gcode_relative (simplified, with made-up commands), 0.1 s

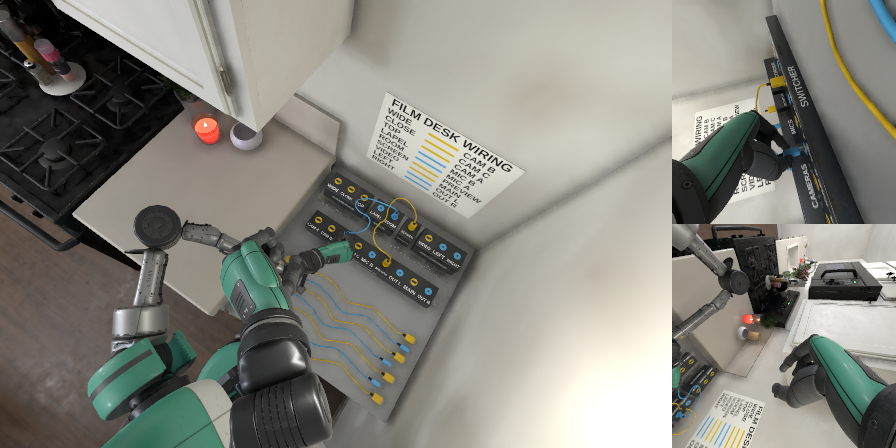R 406 134 583, 70 25 -67, -32 95 1, 10, tips 15 29 125, 15 65 125, 6 44 74, -10 40 66, -21 39 60. L 651 203 63, 74 50 -45, -59 80 -8, 0, tips 15 -37 124, 16 -57 125, 7 -45 62, -10 -44 56, -22 -42 51. Base. Camera 355 17 1028, 29 22 -93, 77 -63 8

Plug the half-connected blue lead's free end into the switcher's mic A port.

T1 G91 G1 X0.0 Y0.0 Z0.0 A0.0 B0.0 C0.0 S9.7
T2 G91 G1 X-0.2 Y0.4 Z-2.6
